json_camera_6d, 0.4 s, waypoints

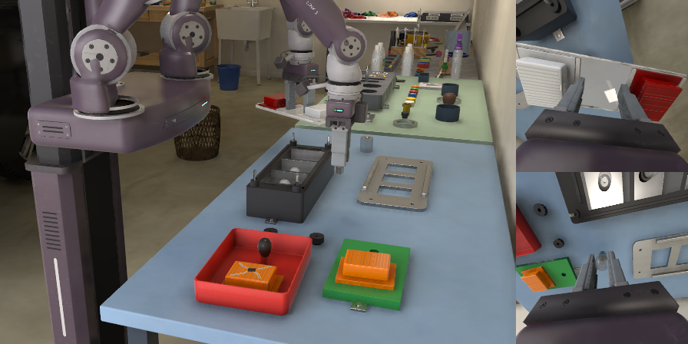R 165 -29 1160, -1 94 34, 32 -32 89, 22. L 113 -177 1583, -1 94 33, -62 -26 74, 62. Base. Camera 491, 0 -94 -33
{"right": {"position": [0.165, -0.029, 1.160], "rotation": [-0.949, -0.111, 0.295, 0.315, -0.318, 0.894], "gripper": 0.022}, "left": {"position": [0.113, -0.177, 1.583], "rotation": [-0.785, 0.200, -0.587, -0.620, -0.262, 0.740], "gripper": 0.062}, "base": [0.000, 0.000, 0.000]}

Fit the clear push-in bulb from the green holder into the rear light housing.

{"right": {"position": [0.133, -0.079, 1.290], "rotation": [-0.949, -0.120, 0.292, 0.315, -0.314, 0.895], "gripper": 0.000}, "left": {"position": [0.113, -0.178, 1.583], "rotation": [-0.785, 0.200, -0.587, -0.620, -0.262, 0.740], "gripper": 0.066}, "base": [0.000, 0.000, 0.000]}
